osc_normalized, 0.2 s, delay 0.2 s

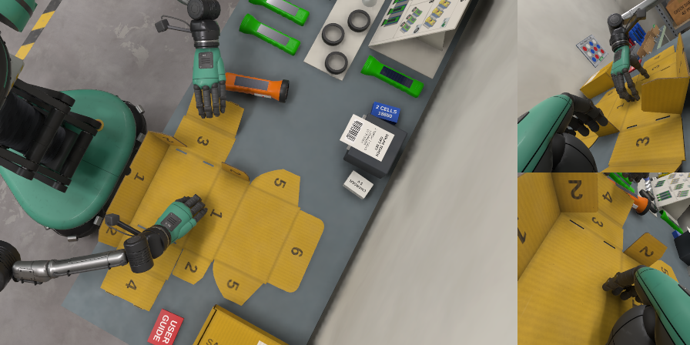R 601 -48 15, 2 2 -100, 21 98 2, 96, tips 15 -11 123, 21 100 126, 3 102 124, -12 102 122, -28 101 104. L 547 233 92, 24 -42 -87, -39 78 -49, 71, tips 10 1 124, 21 -85 125, 4 -85 125, -12 -86 122, -28 -88 109. Base. Camera 829 -70 1339, -7 16 -99, 91 42 0

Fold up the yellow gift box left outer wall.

[0.000, 0.000, 0.000, 0.000, 0.000, 0.000, -0.70, 0.000, 0.000, 0.000, 0.000, 0.000, 0.000, 0.000, 0.000, 0.000, 0.000, 0.000, 0.000, 0.000, 0.000, 0.000, -0.002, 0.124, 0.049, -0.053, -0.019, 0.001, -0.04, 0.007, -0.012, -0.006, 0.000, 0.000, 0.000, 0.000, 0.000, 0.000, 0.000, 0.000, 0.000, 0.000, 0.000, 0.000, 0.000, 0.000, -0.001]
